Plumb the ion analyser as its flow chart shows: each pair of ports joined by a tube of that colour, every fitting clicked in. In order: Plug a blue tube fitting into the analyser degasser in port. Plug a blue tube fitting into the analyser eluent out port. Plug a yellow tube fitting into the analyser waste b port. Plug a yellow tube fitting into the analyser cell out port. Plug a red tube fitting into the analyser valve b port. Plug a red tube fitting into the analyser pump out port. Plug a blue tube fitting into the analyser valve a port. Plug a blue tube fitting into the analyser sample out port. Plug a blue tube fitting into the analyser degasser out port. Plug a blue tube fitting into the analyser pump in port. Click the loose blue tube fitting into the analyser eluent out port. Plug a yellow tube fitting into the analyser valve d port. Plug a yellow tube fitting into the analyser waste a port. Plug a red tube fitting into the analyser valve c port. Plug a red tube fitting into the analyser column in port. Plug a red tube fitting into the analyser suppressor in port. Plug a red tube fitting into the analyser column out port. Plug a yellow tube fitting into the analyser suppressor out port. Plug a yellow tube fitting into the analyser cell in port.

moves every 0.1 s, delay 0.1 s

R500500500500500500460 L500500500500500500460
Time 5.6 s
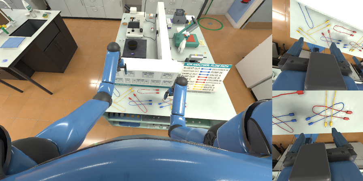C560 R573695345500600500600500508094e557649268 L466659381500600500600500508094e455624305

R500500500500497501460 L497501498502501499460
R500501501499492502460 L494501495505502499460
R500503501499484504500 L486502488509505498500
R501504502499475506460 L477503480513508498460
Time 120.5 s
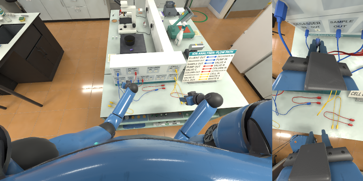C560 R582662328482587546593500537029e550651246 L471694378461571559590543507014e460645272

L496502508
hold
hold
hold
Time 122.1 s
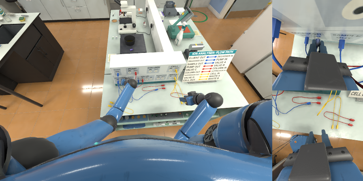C560 R582662328482587546593500537029e550651246 L469695385460572556590544507014e461641278

hold
L501498507
L501498511
L500497515499499500500
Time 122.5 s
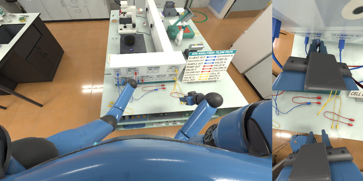C560 R582662328482587546593500537029e550651247 L469695386460572556589544507014e462641281

L500497517498499500500
L500498514503502500500
L499500513510505500500
L499501513514506500500
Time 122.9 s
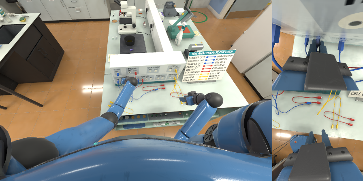C560 R581662328482587546593500537029e550651248 L469695388459573555589545507014e462639284

L499501513512506500500
L499501513504503499500
L499500512497499499500
L500500505496498499500
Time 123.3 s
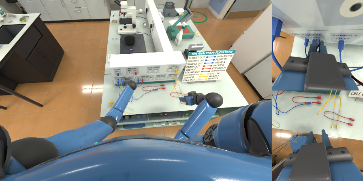C560 R582662328482587546593500537029e550651248 L469694388462569562590544507014e461642279

L501500498498499500500
L500500496499499500500
hold
hold
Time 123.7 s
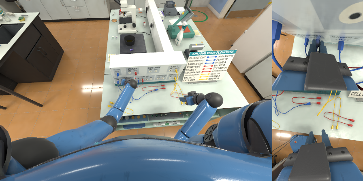C561 R582662327482587545593500537029e550651245 L469694385460571558589544507014e461642277

L500500497499500500514
hold
hold
hold
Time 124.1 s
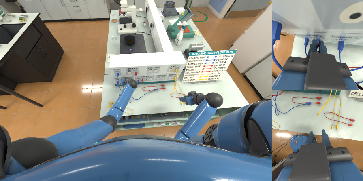C560 R582662327482587545593500537029e550651246 L469694385461571558590544507018e461641278

hold
hold
R500500501 L501499499
R497503505498504500500 L501493492
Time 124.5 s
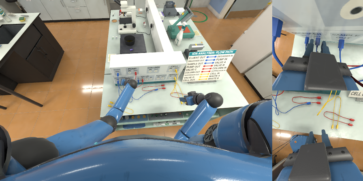C560 R582662328482587546593500537029e550651246 L469694385460571558589544507028e461642278

R493507511497509501500 L500484485501500500500
R487512518495516501500 L496470486505502503500
R482517525493523501500 L490457490509504507500
R479520530493527500500 L482449491512503509500
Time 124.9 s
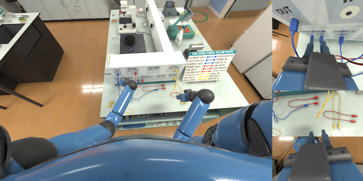C560 R576667336491591542599503514029e551651247 L467681379459565564588548507028e458646269

R479521531493528499500 L475445489513501508500
R479521532495529499500 L468448485510502504500
R478521532497530498500 L464454481505502499503
R478521531499531497500 L464468475499502491500
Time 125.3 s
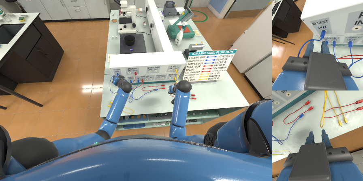C560 R568676348508594534597501475029e553651253 L457662374458554573585552511028e453649260

R479521531500531497500 L464483471494502484500
R479521531502531497500 L464493466490503482500
R479522531504531496500 L465499461487505484500
R480525531505530494500 L465502456486506486500
